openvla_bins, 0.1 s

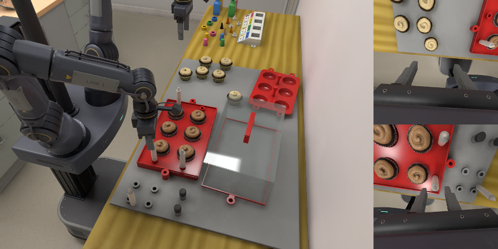R -112 53 858, 1 69 72, -1 72 -69, 36. L -13 -380 1110, -1 69 72, -26 70 -67, 75. Base. Camera 800, 0 -69 -72

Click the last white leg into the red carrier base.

125 130 119 128 127 129 92 128 128 128 128 128 128 173 128 128 128
